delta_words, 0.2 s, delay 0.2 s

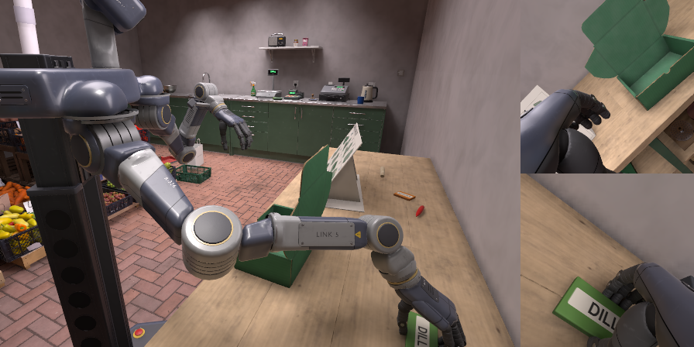R 324 489 415, 0 100 0, 89 0 -46, 50, tips 15 13 124, 21 79 125, 4 78 125, -13 78 121, -28 90 109. L -91 262 1000, 15 98 -11, -79 19 59, 75, tips 15 -2 125, 21 -91 126, 4 -91 125, -12 -92 122, -27 -93 108. Base. Camera 503, 0 34 94, 100 -1 0

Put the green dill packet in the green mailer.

R up 42 close 15t500512499i500494499m500496499r500498500l500500500 L right 0t500500500i500500500m500500500r500500500l500499500
